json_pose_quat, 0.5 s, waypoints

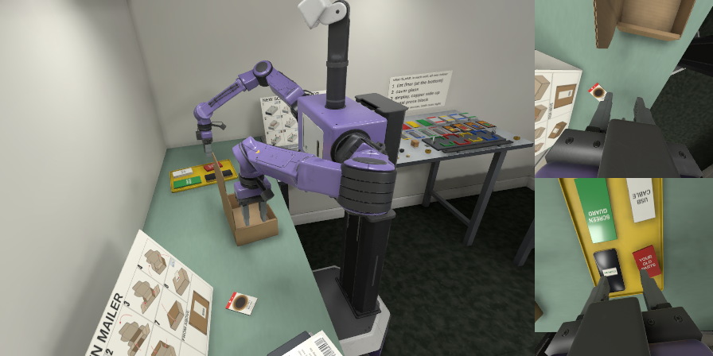R 496 -503 927, 7 1 -100, 12 -99 0, 56. L 376 195 1011, 3 0 -100, -99 -11 -3, 40. Base. Camera 450 881 1555, -15 -85 -51, -97 22 -7
{"right": {"position": [0.496, -0.503, 0.927], "rotation": [0.001, -0.998, -0.059, -0.035], "gripper": 0.056}, "left": {"position": [0.376, 0.195, 1.011], "rotation": [0.011, -0.746, 0.666, -0.013], "gripper": 0.040}, "base": [0.000, 0.000, 0.000]}

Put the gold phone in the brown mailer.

{"right": {"position": [0.487, -0.488, 0.897], "rotation": [0.001, -0.998, -0.059, -0.036], "gripper": 0.082}, "left": {"position": [0.377, 0.194, 1.011]}, "base": [0.000, 0.000, 0.001]}
